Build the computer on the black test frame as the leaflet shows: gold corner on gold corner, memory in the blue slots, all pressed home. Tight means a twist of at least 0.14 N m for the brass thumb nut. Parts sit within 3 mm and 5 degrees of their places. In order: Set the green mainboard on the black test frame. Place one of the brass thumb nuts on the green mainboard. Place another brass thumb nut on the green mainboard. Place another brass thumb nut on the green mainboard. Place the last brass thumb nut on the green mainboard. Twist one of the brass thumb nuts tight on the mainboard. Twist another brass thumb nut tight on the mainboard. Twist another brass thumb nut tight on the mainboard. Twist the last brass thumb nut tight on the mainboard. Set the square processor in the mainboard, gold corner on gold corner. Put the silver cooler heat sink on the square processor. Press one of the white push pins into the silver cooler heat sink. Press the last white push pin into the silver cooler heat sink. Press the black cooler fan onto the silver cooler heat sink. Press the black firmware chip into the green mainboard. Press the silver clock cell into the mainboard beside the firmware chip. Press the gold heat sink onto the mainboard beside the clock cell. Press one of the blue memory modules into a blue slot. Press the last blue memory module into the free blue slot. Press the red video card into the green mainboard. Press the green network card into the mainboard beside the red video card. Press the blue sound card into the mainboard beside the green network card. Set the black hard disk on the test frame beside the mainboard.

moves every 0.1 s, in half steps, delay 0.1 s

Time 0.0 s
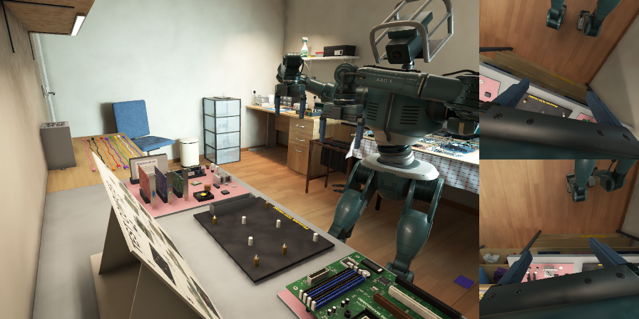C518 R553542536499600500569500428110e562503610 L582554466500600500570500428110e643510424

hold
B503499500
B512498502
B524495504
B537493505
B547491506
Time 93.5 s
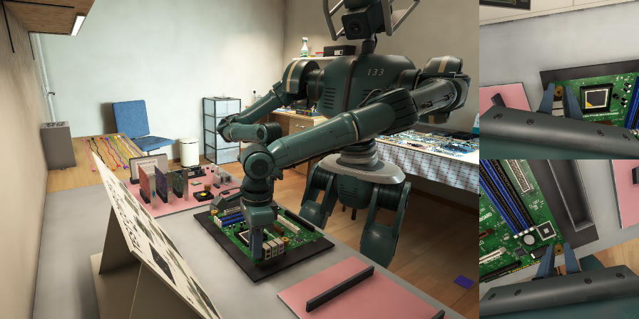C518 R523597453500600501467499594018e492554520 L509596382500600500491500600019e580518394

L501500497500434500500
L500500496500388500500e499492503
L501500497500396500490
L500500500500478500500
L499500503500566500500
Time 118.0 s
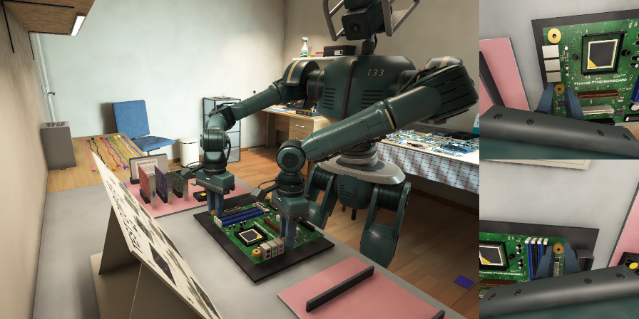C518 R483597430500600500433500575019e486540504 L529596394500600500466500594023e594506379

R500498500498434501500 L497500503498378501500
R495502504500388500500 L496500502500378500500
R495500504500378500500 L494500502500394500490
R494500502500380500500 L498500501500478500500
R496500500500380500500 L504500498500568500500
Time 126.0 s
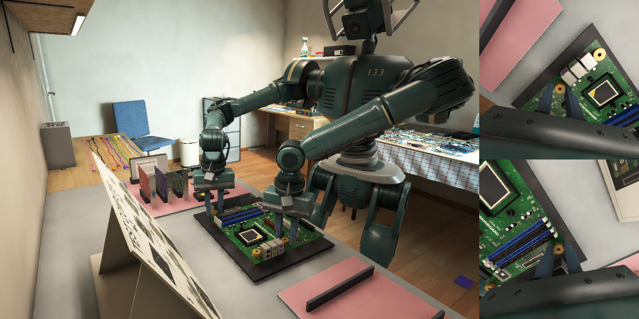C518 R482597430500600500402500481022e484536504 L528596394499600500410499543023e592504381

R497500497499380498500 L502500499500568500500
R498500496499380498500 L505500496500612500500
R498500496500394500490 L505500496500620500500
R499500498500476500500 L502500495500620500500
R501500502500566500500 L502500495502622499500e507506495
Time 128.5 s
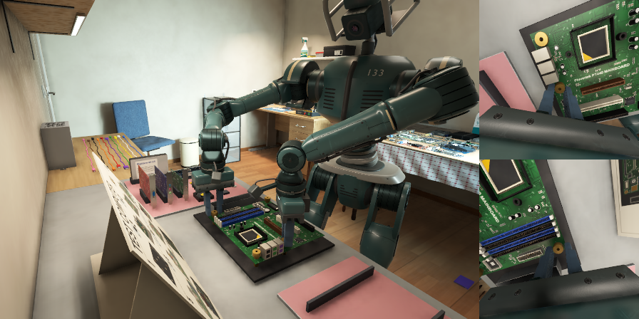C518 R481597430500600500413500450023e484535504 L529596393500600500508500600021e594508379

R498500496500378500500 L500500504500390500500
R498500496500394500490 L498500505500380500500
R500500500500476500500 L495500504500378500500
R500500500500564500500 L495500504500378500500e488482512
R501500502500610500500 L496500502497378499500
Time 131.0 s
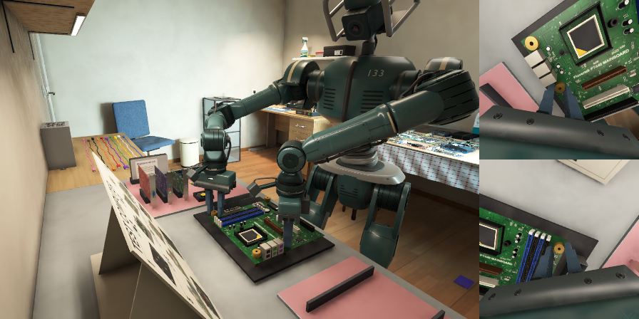C518 R482597430500600500405500531022e485538505 L529596393501600500519500598019e595509378

R496502500500382500500
R496500500500382500500 L498500501501492502510
R496500500500382500500 L499500503501452502504e495486504
R497500497500382500500 L500500504500406500500
R498500496500382500500 L500498504499386498500
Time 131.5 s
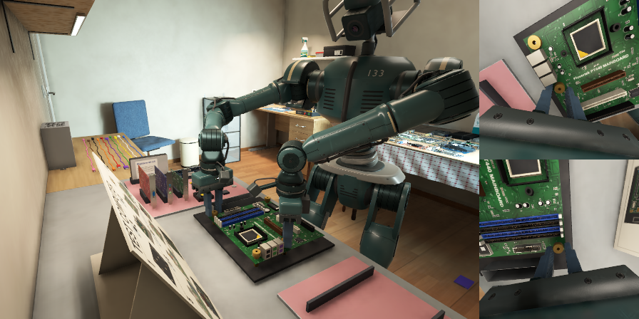C518 R481597430500600499428499431022e484535504 L529596393500600500505500600028e595508379

R498498494500398500490 L500500504500382500500
R499500498500480500500 L497500503498380501500
R500500500500568500500 L498500505499380498500
R501500502500614500500 L494500502499382498500
R503500501500624500500 L496502500500398500490
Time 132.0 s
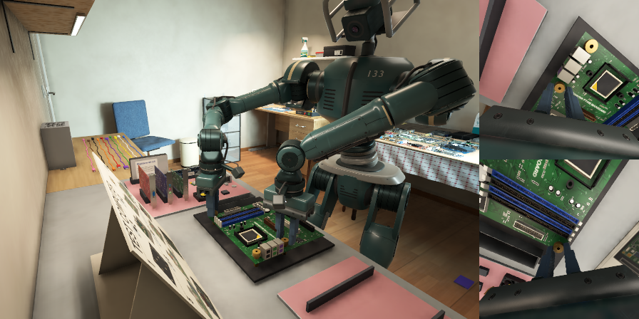C518 R481597429500600500461500408019e483534504 L529596395500600500415500552023e593505380

R503500501500624500500 L500500500500478500500
R504500500500624500500 L504500498500568500500
R504500498500624500500 L503500497500612500500
R506500498500624500500 L503500497500620500500
R505500496500622500500 L503500497501620502500
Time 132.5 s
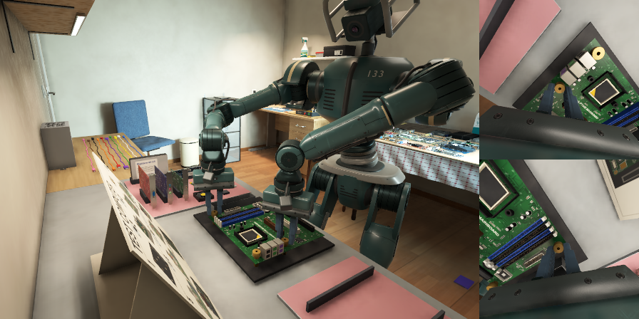C518 R482597430500600500401500484019e484537505 L528596394500600500411500546020e593505380

R505500496500622500500 L502500495502622499500e507504495
R504500494500624500500 L500500496502622499500
R504500494501608502510 L500500496500606500510
R500500496499524503504 L500500500501522502504
R498500501498434501500 L500500504500432500500
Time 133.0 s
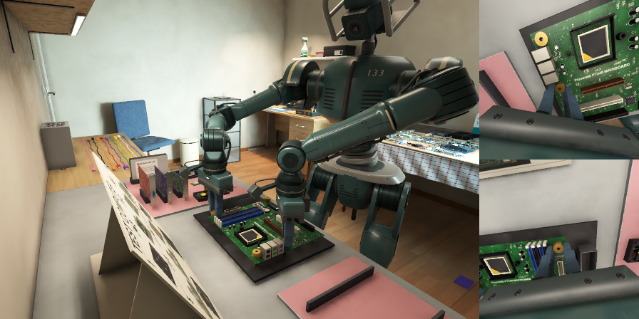C518 R483597429500600500447500585023e486540504 L529596393500600500508500600021e594508379

R495500504500390500500 L500500504500388500500
R495500504500380500500 L498500505500380500500
R496500502500378500500 L497500503500380500500
R496500502500378500500 L497500503500380500500e489486509
R494500500500380500500 L496500502498378501500
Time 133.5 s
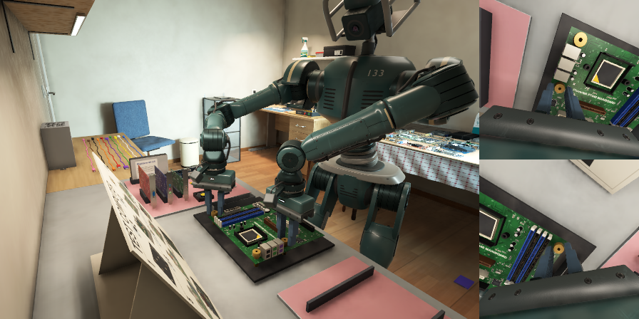C518 R482597430500600500401500515023e485537505 L529596394500600500429500571023e593506379

R493500499500380500500 L496500502498394501490
R495502498500378500500 L500500500500476500500
R497498497500378500500 L502500499502568499500
R498498496500378500500 L504500498502612499500
R498500496500396500490 L505500496500620500500
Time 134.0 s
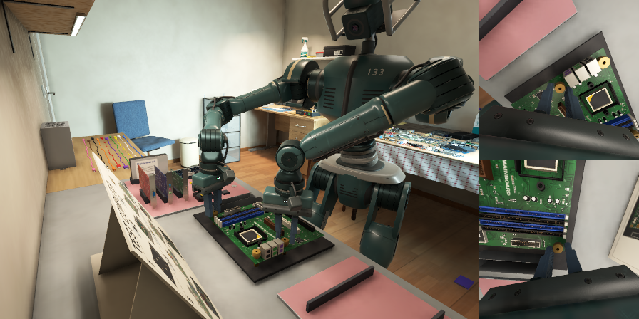C518 R481597429500600500443500418023e484533504 L528596395500600500407499536023e592505380

R499500498500478500500 L502500495500620500500
R500500500500566500500 L502500495500622500500e507506495
R501500502500612500500 L500500496501622502500
R503500501500622500500 L498500496503606501510
R503500501500624500500 L500500500502522499504
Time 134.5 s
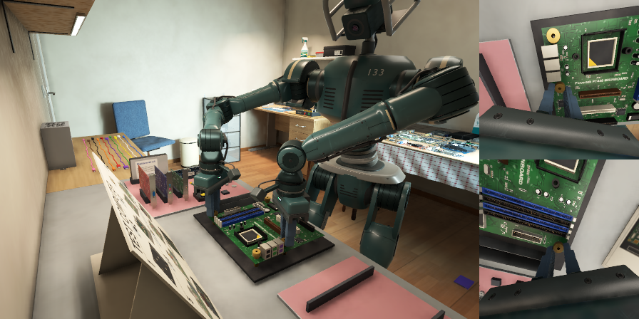C518 R481597429500600500451500413019e484534504 L529596394500600500479500598019e594508379

R504500500500624500500 L500500504500434500500
R504500498500624500500 L500500504498388501500
R506500498500624500500 L497500503500378500500e490484508
R505500496500624500500 L497500503500378500500
R505500496500624500500 L497500503500378500500
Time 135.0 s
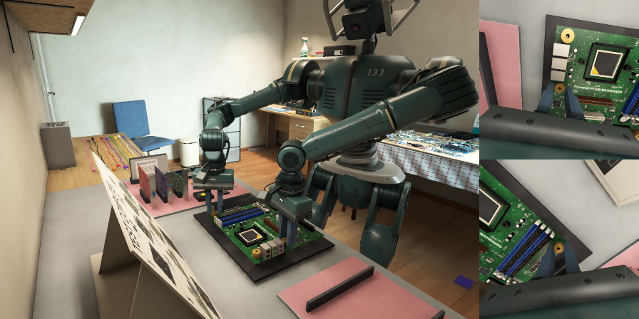C518 R482597430500600500401500516019e485537505 L529596394500600500446500584023e594506379

R504500494501624502500 L497500503500380500500
R504498494501606502510 L496500502499396498490
R500498496498522501504 L497500499499478498500
R498500501500434500500 L503500497500566500500
R495500504500390500500 L505500496501612502500
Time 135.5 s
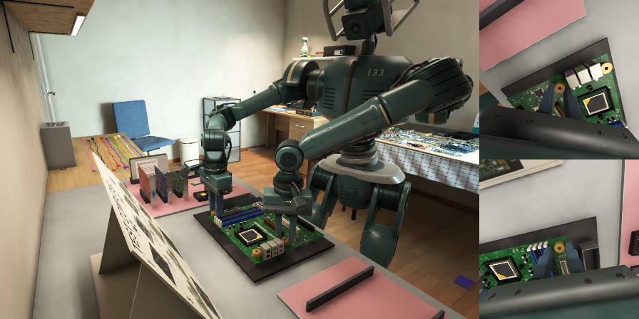C518 R483597429500600500445500584023e486540504 L528596395500600500402500518019e592504381

R495502504500380500500 L505500496500622500500
R496500502500378500500 L502500495500620500500
R496500502500378500500 L502500495500620500500e507504495
R494500500500380500500 L500500496501622502500
R493500499500380500500 L498500496503606501510
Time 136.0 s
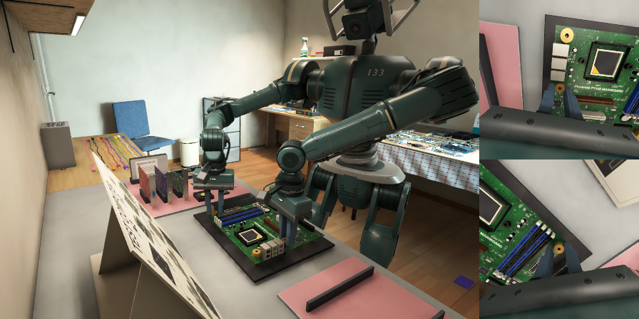C518 R482597430500600500400500492023e484536504 L529596394500600500468500595019e594507379

R497502497500378500500 L497500499502522499504
R498500496500378500500 L499500503500434500500
R497500497500380500500 L500500504498388501500
R497500497500396500490 L500500504500380500500
R499500498499476498500 L498500505500378500500e490486508
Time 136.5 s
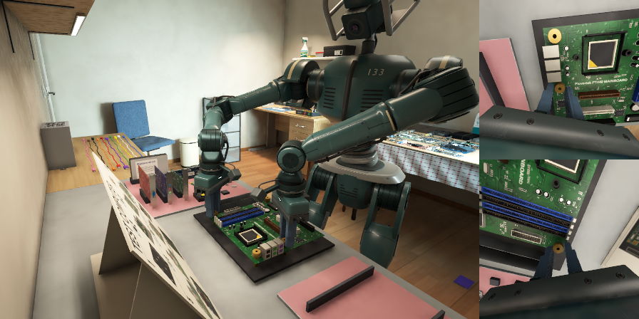C518 R481597429500600500462500407023e484533503 L529596394500600500466500594023e594507379

R502500499500564500500 L497500503500378500500
R503500501500608500500 L495500504499380498500
R503500501498618501500 L496500502499394498490
R504500500498620501500 L498500501500476500500
R504500500498622501500 L502500499500566500500
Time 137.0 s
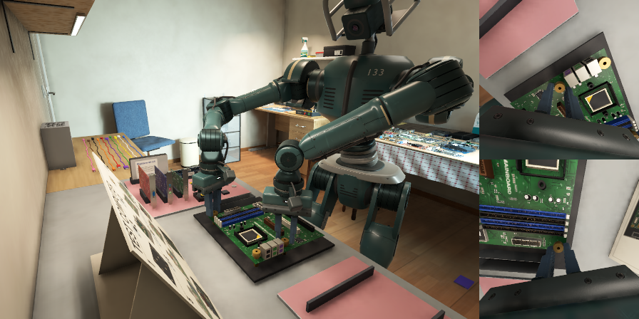C518 R481597430500600500427500432018e484534504 L528596395500600500401500515020e592505381

R506500498500622500500 L503500497500610500500
R505500496500620500500 L503500497501618502500e506508493
R505500496498620501500 L502500495501618502500
R504498494498620501500 L502500495503620501500
R504498494500620500500 L500500496502620499500
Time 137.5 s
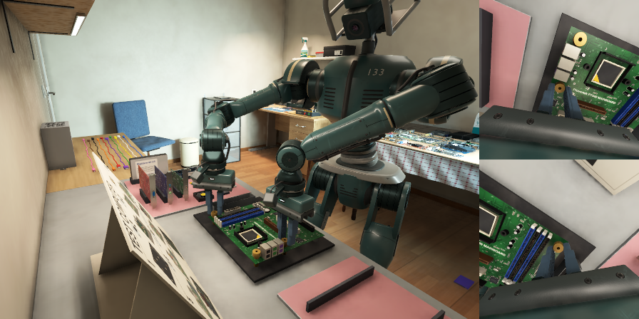C518 R482597430500600500405500533018e485537505 L529596394500600500447500585019e594506379

R503498492500612500500 L498500496503610501500
R501498493498572501500 L499500498501570502500
R500498496499528503500
L498500501500506500500
hold
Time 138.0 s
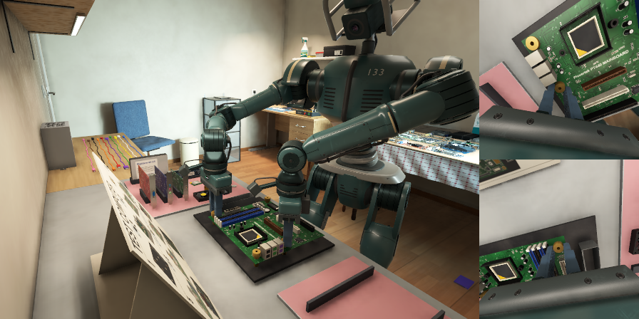C518 R483597430500600500452500588018e486540504 L529596393500600500518500598019e595509378

R498498496500502500500
hold
hold
R499498498498454501510
R497498499498406501504
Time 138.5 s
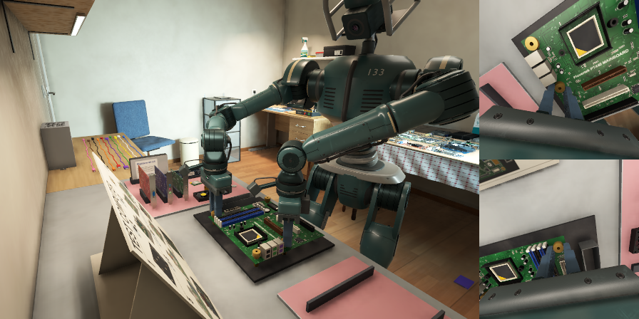C518 R483597430500600501453499588018e486540504 L529596393500600500519500598019e595509378

R496500500500384500500
R494502502500382500500
R494500502500382500500
R494500502500382500500 L498500501500490500510
R496500500499382498500 L499500503500450500504
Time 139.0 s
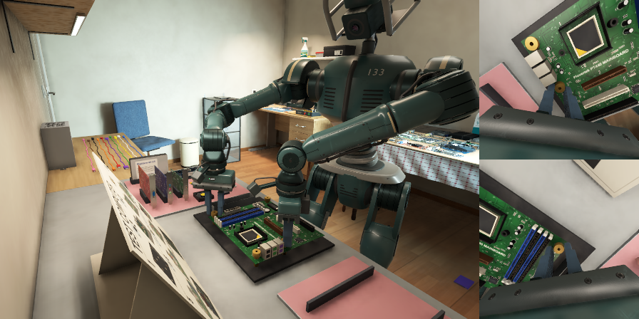C518 R482597430499600500400499510022e485537504 L529596393500600500519500598019e595509378

R496500500499382498500 L498500505500408500500e494484507
R495500498500384500500e497486497 L500500504500386500500
R497500497500382500500 L500498504500380500500e493488505
R498498494500382500500 L497498503498380501500
R498502496500400500490 L499504503499382498500
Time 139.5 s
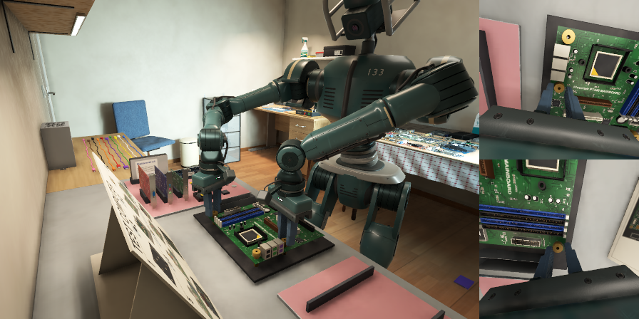C518 R481597429500600500436500423022e484533504 L529596394500600500454500589023e593506379

R499500498500480500500 L494500502500382500500
R500500500498568501500 L496500502500398500490
R501500502498612501500 L499500498500480500500
R503500501500622500500 L504500498500568500500
R503500501500624500500 L505500496500612500500
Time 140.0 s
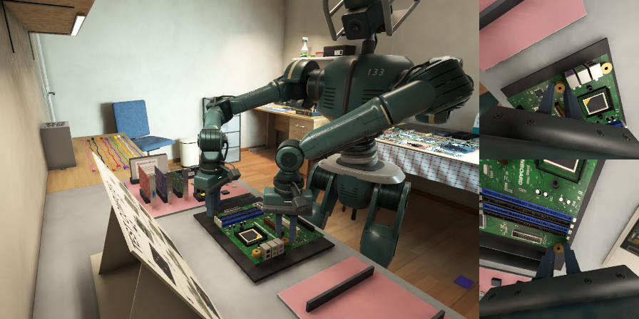C518 R481597430500600500442500419019e484533504 L528596395500600500402500518019e592505381

R504500500500624500500 L503500497500620500500
R504500498500624500500 L502500495500622500500e507506495
R506498498501622502500 L502500495500622500500
R505498496501622502500 L500500496500620500500
R505498496498622501500 L498500496502604499510
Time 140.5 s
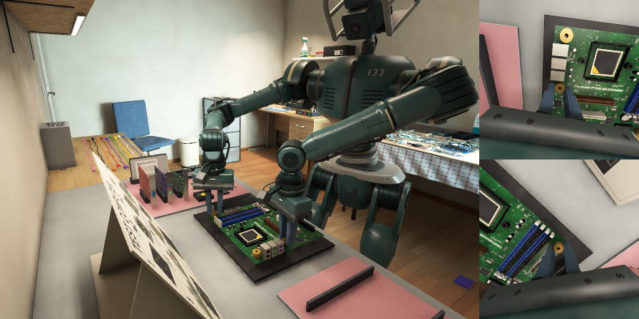C518 R482597430500600500402500517019e485537504 L529596394500600500469500595019e594507379

R504498494498620501500 L498500501500522500504
R504498494498604501510 L499500503501434502500
R501498497500522500504 L500500504500390500500e497488503
R498500501500434500500 L499500503500380500500
R495502504500388500500 L496500506498378501500
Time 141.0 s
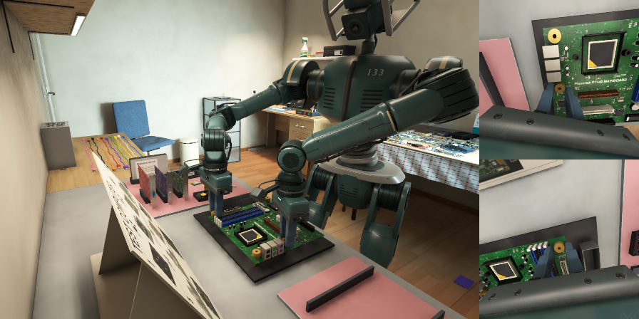C518 R483597429500600500446500584028e486540504 L529596394500600500467500594023e594508379

R495502504500380500500 L497502503499378498500e489484511
R496498502500378500500 L497500503500378500500
R496500502500378500500 L496500502498396501490
R496500500500378500500 L500500500500478500500
R495500498500380500500 L502500499502566499500
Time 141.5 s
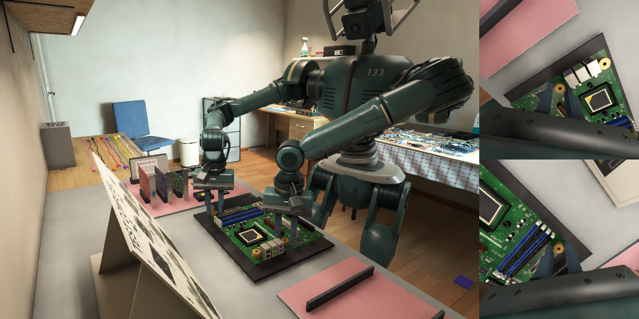C518 R482597430500600500400500493023e484536504 L528596395500600500401500516023e592504381

R495500498500380500500 L506500498502612499500
R497500497500380500500 L505500496500620500500
R497500497500378500500 L503500497500622500500
R498500496500394500490 L502500495500622500500
R499500498500478500500 L500500496501622502500
